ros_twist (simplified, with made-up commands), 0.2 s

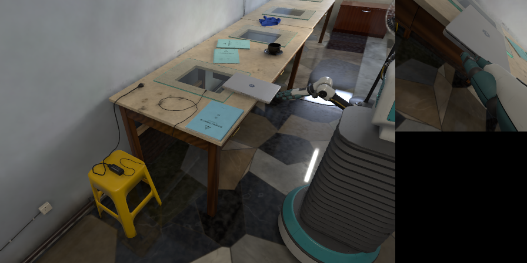R 439 -261 750, 18 0 -98, 98 0 18, 30, tips 55 104 74, 27 144 97, 5 153 102, -18 145 97, -40 123 86. Base. Camera 267 1073 1579, 42 -64 -65, -85 -53 -2

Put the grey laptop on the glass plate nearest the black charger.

twist: {linear: {x: 0.108, y: 0.000, z: 0.014}, angular: {x: 0.00, y: 0.00, z: 0.00}}
gripper: {position: 0.030}
thumb: {thumb_x: 0.000, thumb_y: 0.000, thumb_z: 0.000}
index: {index_x: 0.000, index_y: 0.000, index_z: 0.000}
middle: {middle_x: 0.000, middle_y: 0.000, middle_z: 0.000}
ring: {ring_x: 0.000, ring_y: 0.000, ring_z: 0.000}
little: {little_x: 0.000, little_y: 0.000, little_z: 0.000}
cmd_vel: {linear: {x: -0.001, y: 0.000}, angular: {z: 0.00}}
